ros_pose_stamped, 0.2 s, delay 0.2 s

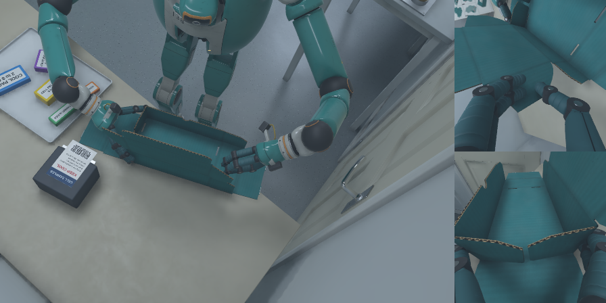R 509 -5 883, -3 87 -49, 100 4 2, 126, tips 0 -92 135, 12 78 143, -12 78 144. L 558 269 1020, 39 -67 -64, -33 55 -77, 12, tips 0 16 145, 12 -15 147, -12 -13 146. Base. Camera 992 248 1963, -45 0 -89, -34 93 17
right_pose: {position: {x: 0.5088, y: -0.0046, z: 0.8832}, orientation: {x: -0.593, y: -0.628, z: -0.356, w: 0.358}}
right_gripper: {position: 0.1261}
right_thumb: {thumb_x: 0.0000, thumb_y: -0.0916, thumb_z: 0.1346}
right_index: {index_x: 0.0115, index_y: 0.0777, index_z: 0.1427}
right_middle: {middle_x: -0.0115, middle_y: 0.0778, middle_z: 0.1440}
left_pose: {position: {x: 0.5579, y: 0.2695, z: 1.0198}, orientation: {x: -0.241, y: 0.873, z: -0.411, w: 0.108}}
left_gripper: {position: 0.0122}
left_thumb: {thumb_x: 0.0000, thumb_y: 0.0156, thumb_z: 0.1454}
left_index: {index_x: 0.0115, index_y: -0.0145, index_z: 0.1468}
left_middle: {middle_x: -0.0115, middle_y: -0.0128, middle_z: 0.1462}
base: {forward: 0.0000, left: 0.0000, turn_left: 0.000}

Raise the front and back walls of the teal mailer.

right_pose: {position: {x: 0.5075, y: -0.0043, z: 0.8761}, orientation: {x: -0.591, y: -0.632, z: -0.350, w: 0.359}}
right_gripper: {position: 0.1258}
right_thumb: {thumb_x: 0.0000, thumb_y: -0.0804, thumb_z: 0.1421}
right_index: {index_x: 0.0115, index_y: 0.0795, index_z: 0.1436}
right_middle: {middle_x: -0.0115, middle_y: 0.0792, middle_z: 0.1432}
left_pose: {position: {x: 0.5929, y: 0.2698, z: 1.0155}, orientation: {x: -0.242, y: 0.872, z: -0.410, w: 0.110}}
left_gripper: {position: 0.0132}
left_thumb: {thumb_x: 0.0000, thumb_y: 0.0152, thumb_z: 0.1453}
left_index: {index_x: 0.0115, index_y: -0.0144, index_z: 0.1468}
left_middle: {middle_x: -0.0115, middle_y: -0.0150, middle_z: 0.1463}
